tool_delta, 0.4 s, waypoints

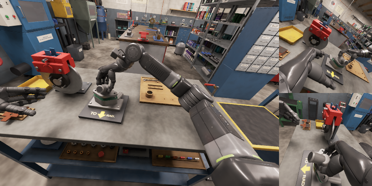R -141 304 401, -21 92 -33, -87 -2 49, 44, tips 16 16 124, 21 75 126, 4 75 126, -12 68 122, -27 70 109. L -305 253 238, 86 37 36, 42 -9 -90, 96, tips 15 12 123, 21 -106 124, 4 -106 125, -13 -107 122, -28 -104 102. Base. Head -26 28. Camera 436, 6 62 78, 100 -9 0

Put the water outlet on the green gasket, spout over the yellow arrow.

R496499510500500500485t500520496i500488497m501492497r500500500l500500500 L500500500 B500500500
